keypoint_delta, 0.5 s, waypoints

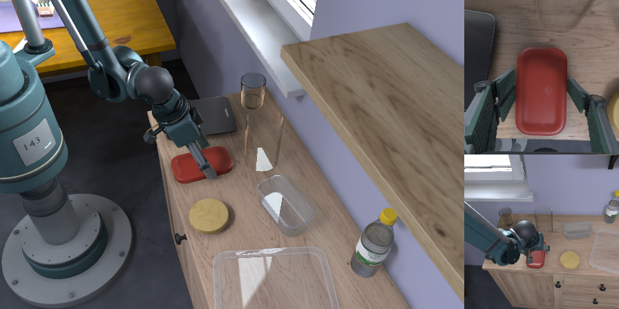R -66 867 786, 33 94 12, 34 0 -94, 100. Camera 896, 1 73 68, 100 -2 0

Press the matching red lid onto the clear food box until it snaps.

R500487496504501491497501511
